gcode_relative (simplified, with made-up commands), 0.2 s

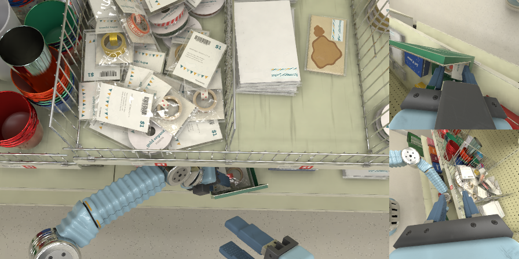R 406 -150 1078, 56 67 -49, 73 -13 67, 40. L 579 -153 600, -2 -54 -84, -14 83 -53, 44. Camera 371 -88 1733, 31 0 -95, 2 -100 0

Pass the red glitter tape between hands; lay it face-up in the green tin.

T2 G91 G1 X-1.2 Y5.5 Z5.0 A-0.7 B-0.1 C0.0 S43.9
